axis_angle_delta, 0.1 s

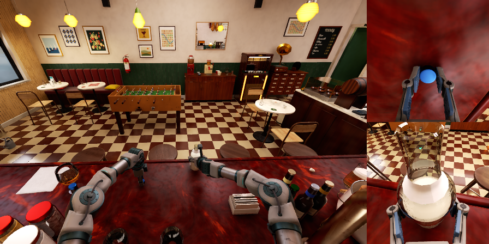R 781 -112 84, 84 20 -50, 23 -97 0, 67. L 663 226 15, 0 1 -100, 98 20 0, 31. Base. Camera 80 -4 776, 86 -4 -51, -4 -100 0

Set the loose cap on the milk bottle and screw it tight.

right position: 0.0 0.0 0.0; rotation: 0.99 0.09 -0.13 0.5; gripper: 5.7
left position: -0.1 -0.1 -0.2; rotation: 0.01 1.00 0.00 0.6; gripper: 0.0
base: 0.0 0.0 0.0
